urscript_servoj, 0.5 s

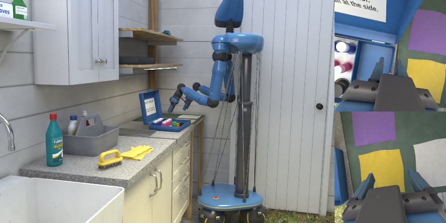R joints -14 -14 128 -6 -89 13, 421 -153 112, 43 0 -90, 0 -100 0, 94. L joints -21 2 113 -8 -90 16, 505 85 114, 43 -2 -90, -5 -100 0, 36. Torso joints 785. Base. Camera -272 3079 538, 26 -96 -14, -97 -26 1
servoj([-0.2495, -0.2496, 2.2372, -0.1051, -1.5490, 0.2291]) # right
rq_move(0) # right
servoj([-0.3669, 0.0271, 1.9684, -0.1382, -1.5650, 0.2879]) # left
rq_move(158) # left
set_torso([0.785])
set_base([0.000, 0.000, 0.0000])

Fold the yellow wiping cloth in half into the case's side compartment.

servoj([-0.2515, -0.1973, 2.1915, -0.1489, -1.6452, 0.4410]) # right
rq_move(134) # right
servoj([-0.3727, 0.0308, 1.9663, -0.0542, -1.6044, 0.0905]) # left
rq_move(134) # left
